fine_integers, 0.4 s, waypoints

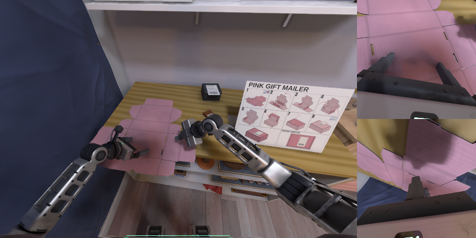R 437 2 851, 20 61 -77, -86 -27 -44, 0. L 418 201 818, 57 -39 -72, -57 -82 0, 110. Base. Head 0 48. Camera 117 -1 1344, 67 0 -74, 0 -100 0
43684,243,85119,-20698,13200,2212,0,41837,20056,81824,26043,-8102,10448,10992,0,0,0,-3,8380

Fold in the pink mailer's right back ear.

51214,-4576,88676,-14737,18347,5777,0,41623,20001,81279,26457,-8509,10961,11000,1,-1,-1,9,8375
